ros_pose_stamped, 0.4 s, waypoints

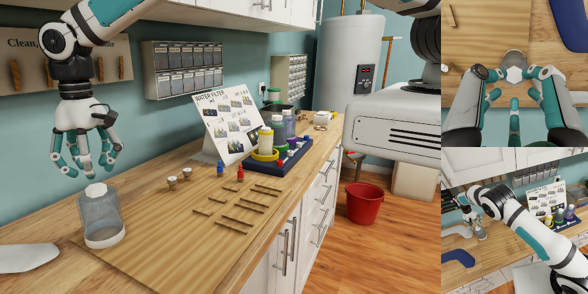R 597 454 192, 0 0 -100, 68 73 0, 54, tips 0 -35 146, 33 -11 146, 21 28 146, -20 28 146, -33 -10 147. Base. Camera 20 645 416, 66 -68 -33, -72 -69 -3
pose: {position: {x: 0.5967, y: 0.4536, z: 0.1917}, orientation: {x: 0.367, y: 0.930, z: 0.002, w: 0.002}}
gripper: {position: 0.0537}
thumb: {thumb_x: 0.0000, thumb_y: -0.0348, thumb_z: 0.1463}
index: {index_x: 0.0331, index_y: -0.0106, index_z: 0.1464}
middle: {middle_x: 0.0210, middle_y: 0.0281, middle_z: 0.1463}
ring: {ring_x: -0.0204, ring_y: 0.0282, ring_z: 0.1465}
little: {little_x: -0.0331, little_y: -0.0104, little_z: 0.1466}
base: {forward: 0.0000, left: 0.0000, turn_left: 0.000}

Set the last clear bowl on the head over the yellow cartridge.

pose: {position: {x: 0.5975, y: 0.4524, z: 0.1404}, orientation: {x: 0.316, y: 0.949, z: -0.001, w: 0.000}}
gripper: {position: 0.0541}
thumb: {thumb_x: 0.0000, thumb_y: -0.0349, thumb_z: 0.1463}
index: {index_x: 0.0330, index_y: -0.0115, index_z: 0.1464}
middle: {middle_x: 0.0211, middle_y: 0.0282, middle_z: 0.1462}
ring: {ring_x: -0.0198, ring_y: 0.0288, ring_z: 0.1465}
little: {little_x: -0.0333, little_y: -0.0103, little_z: 0.1463}
